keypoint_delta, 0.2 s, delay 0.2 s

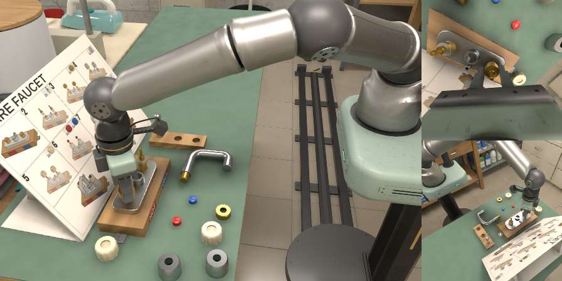R -183 570 551, 0 100 0, 38 0 -92, 33. Camera 644, -1 62 78, 100 1 0

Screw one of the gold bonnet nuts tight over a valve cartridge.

R499500500499500516504500486
